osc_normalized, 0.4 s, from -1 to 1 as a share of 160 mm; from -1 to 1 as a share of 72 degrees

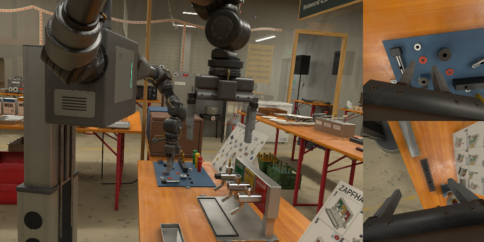R 436 -360 1170, 0 0 -100, 99 17 0, 110. L 246 477 832, 0 0 -100, 11 99 0, 38. Base. Camera 409 -989 1287, -8 99 -15, 99 9 7

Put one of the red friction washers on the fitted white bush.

[0.000, 0.000, 0.000, 0.000, 0.000, 0.000, -1.00, 0.008, -0.005, -0.172, 0.000, 0.000, 0.000, 0.31, 0.000, 0.000, 0.000]
